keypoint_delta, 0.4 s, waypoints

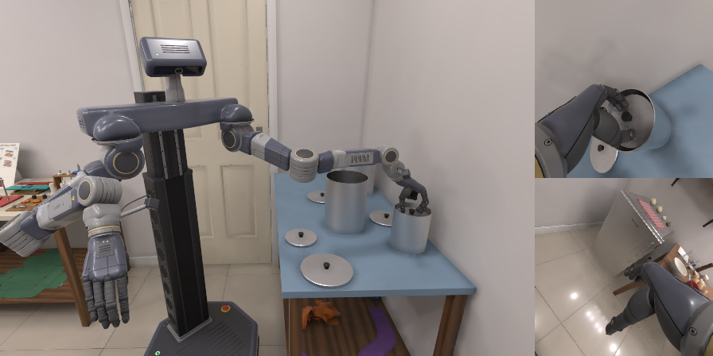R -318 434 487, 0 100 0, 40 0 -92, 96, tips 15 -12 123, 21 106 124, 4 106 125, -13 107 122, -28 104 102. L 519 468 949, 0 100 0, -100 0 -4, 45, tips 15 -17 124, 24 -77 125, 6 -77 125, -10 -40 62, -22 -40 55. Base. Camera 1378, -1 33 94, 100 3 0

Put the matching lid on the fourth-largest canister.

R500500500t500500500 L500496499506501501495501501t500498500i500503500m500502500r500500504l501500503 B500500500
